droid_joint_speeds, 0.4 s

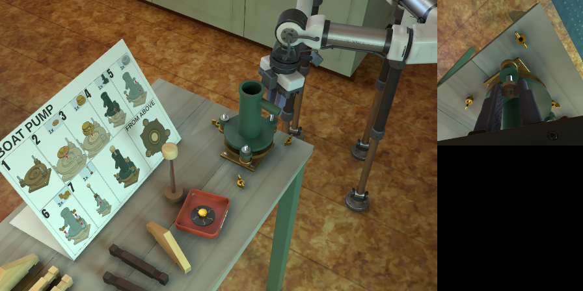R joints -45 90 90 132 96 85 134, 597 -143 878, 10 -7 -99, 65 76 1, 21. Torso joints 622. Camera 1557 1 1787, -65 -19 -74, -29 96 0

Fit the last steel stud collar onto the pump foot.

[0.00, -0.02, 0.06, 0.00, 0.06, -0.03, -0.01, 1.00, 0.000]
